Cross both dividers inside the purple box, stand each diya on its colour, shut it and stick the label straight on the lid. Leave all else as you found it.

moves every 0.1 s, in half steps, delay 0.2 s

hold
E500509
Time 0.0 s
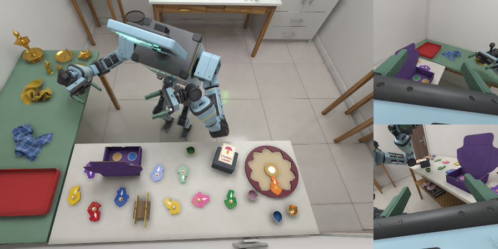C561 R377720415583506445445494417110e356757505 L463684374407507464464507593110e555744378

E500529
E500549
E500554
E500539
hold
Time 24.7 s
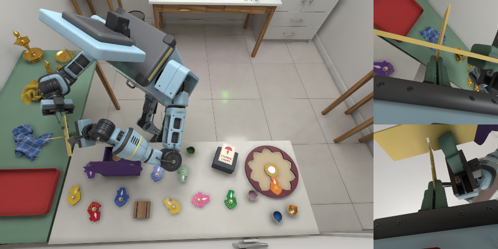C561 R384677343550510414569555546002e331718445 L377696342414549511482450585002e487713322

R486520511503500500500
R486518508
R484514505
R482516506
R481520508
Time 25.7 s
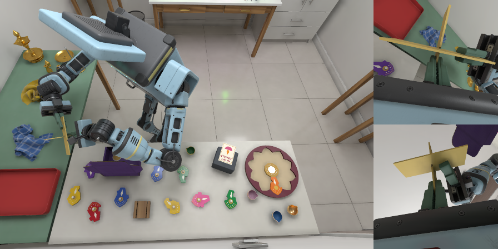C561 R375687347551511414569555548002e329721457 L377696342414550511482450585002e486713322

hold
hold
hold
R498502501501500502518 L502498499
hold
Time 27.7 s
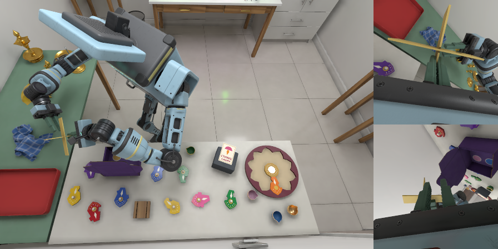C561 R354712354552542425526575561027e324717469 L377696342414549511482450585002e487713322

R457590471508482555500
R467568478506486543500
R476546486505490529500
R488522491504496515500
hold
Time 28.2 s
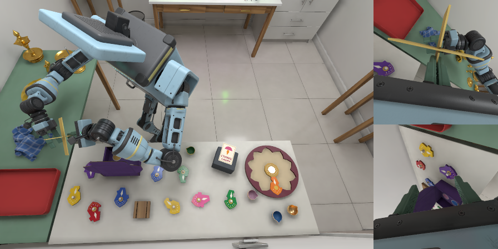C561 R344734347538568437479572566074e324715457 L377696342414549511482450585002e487713322

R500500500500500500500
hold
hold
hold
B493501500
B482503500
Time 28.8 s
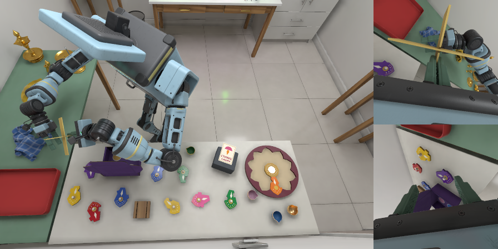C561 R342736346536570439475571566074e325714456 L377696342414549511482450585002e487713322

B469506500
R507494505498500501500 L508494507498500501500 B458508500
B448510500
B442511500
B437512500
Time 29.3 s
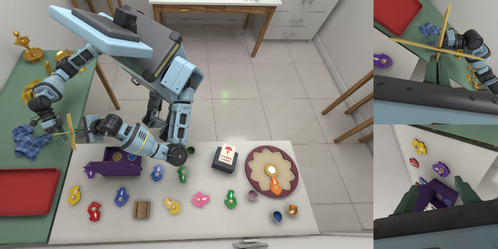C561 R351737354536570439475571566074e334714464 L386696350414549511482450585002e496713330

B437511500
B439511500
B444510500
B451509500
B460508500
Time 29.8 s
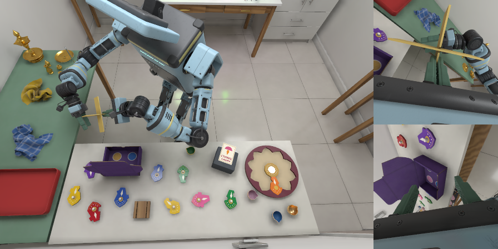C561 R377736377536570438475571566074e359714486 L412695373414549511483450585002e521713353

B470506500
B483503500
hold
hold
hold
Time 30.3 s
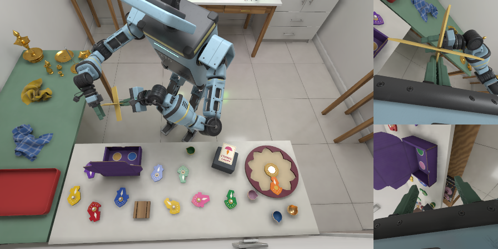C561 R392736390536570438475571566074e374714499 L427695386413549511483450585002e536713366

hold
hold
hold
hold
R499510498502496509500 L497512490501492494500
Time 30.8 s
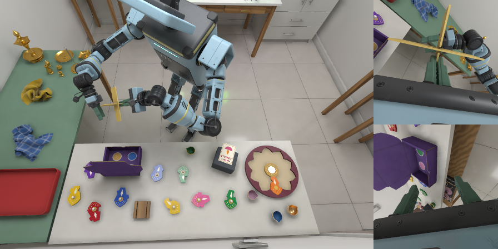C561 R392736390536570438475571566074e374714499 L426696385414549511482450585002e536713365

R500518500502492519500 L494526479503484488500
R500530500503488530500 L488544466505474481500
R497540500507486541500 L483558452507466474500
R496544498507484545500 L479570440508458468500
R496540498506484543500 L479576435508454465500
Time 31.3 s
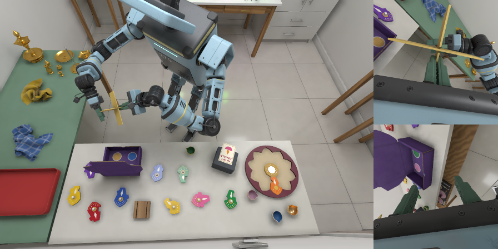C561 R391740390530575441463566565074e374714498 L425701381417556503469450581002e534712366

R497532500506486536500 L481580431509454463500
R497522500503490526500 L484578431509454463500
R497510500 L488574436509454463500
R500504500 L490572439509452463500
R500500500500500500500 L492566445507452464500
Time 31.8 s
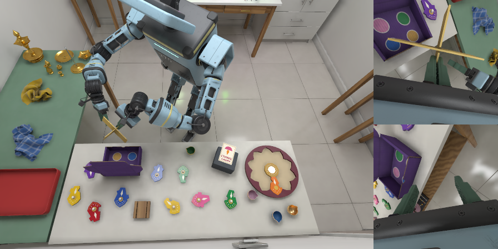C561 R390750389509585448434544561074e374712494 L420721363444580480426462555002e521710368

L495566448507452464500
L497558454508456468500
L498550461506462472500
L501538472504470479500
R500500500 L501526482502480486500
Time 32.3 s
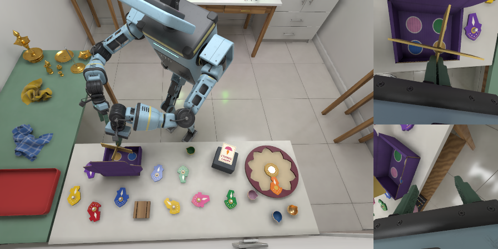C561 R390750389508585448433543561074e374713494 L418739349485595471402488514002e501704374

L500514490501490492500
L499504498500496497500
hold
L500500500
L500502497
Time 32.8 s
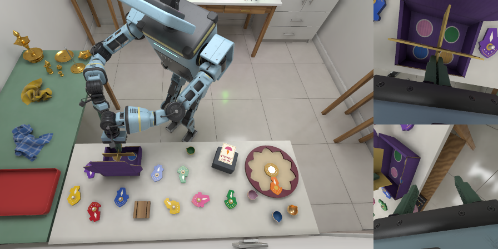C561 R390750389508585448433543561074e374713494 L419746344501596472400501497002e492700380

L501516492
L503532488
L503548488
L500556490
L499558496
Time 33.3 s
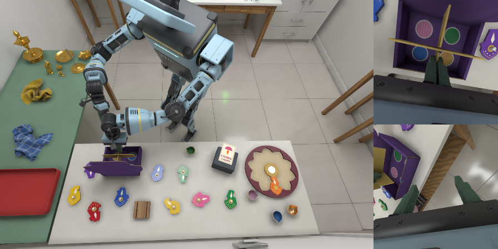C561 R390750389508585448433543561074e374713494 L419749343501596472400500497002e492701380

L500558500
L500552500
L500542500
L500526500
L500514500500498500516
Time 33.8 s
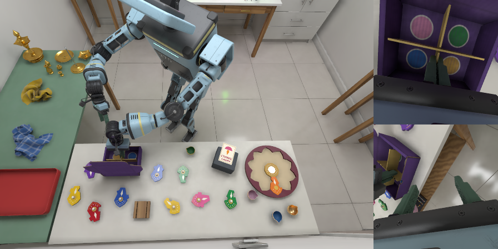C561 R390750389508585448433543561074e374713494 L419764341501596472400500497002e490706384

hold
hold
hold
hold
hold
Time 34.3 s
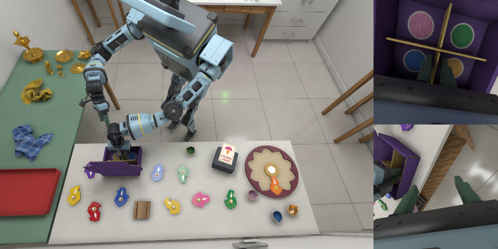C561 R390750389508585448433543561074e374713494 L419768341502596472400500496018e489707385

hold
hold
R498488501501498507500 L500482500
R498474501502494516500 L500462500
R497458500504490525500 L500442500
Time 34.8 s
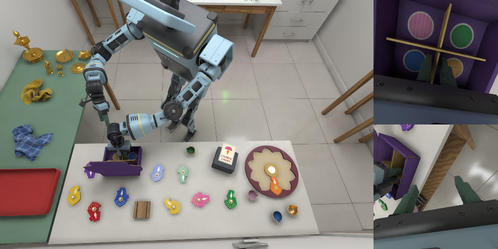C561 R390750389508585448433543561074e374713494 L419768341502596472400500496018e489707385

R497452500504490528500 L501434502500504500500
R496456501504490525500 L508430504497516502500
R497468502505492519500 L516436510491530505500
R500482500501496512500 L524456517489542506500
L527470522487554506540
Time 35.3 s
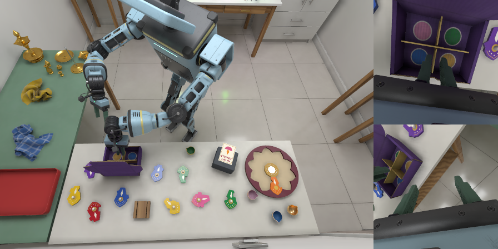C561 R389739390493587451421525555074e373706490 L420751342498595470400499504018e494704380

L529478523485558507540
L527476525486558508540
L528476526486558508539
L528476526486558508500
L525480526488552507500
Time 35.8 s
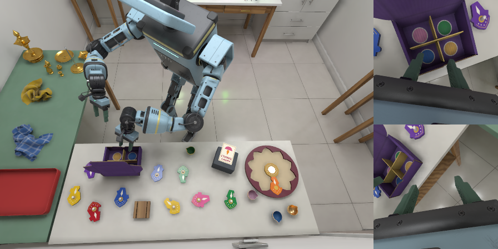C561 R389738390491586451419523555074e372705489 L427743348475590465415496552056e514709369

L523482523489546506500
L516486518491536505500
L511490511494526505500
L505494506497512502500
hold
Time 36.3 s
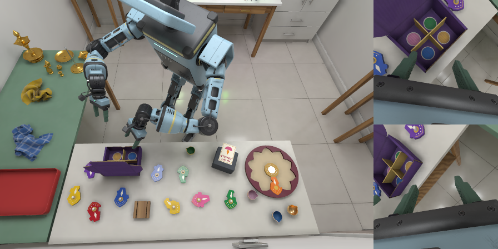C561 R389738390491586451419523555074e372705489 L433738354455584470444500583074e532709364

L500500500
hold
hold
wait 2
B500502502
B501505504
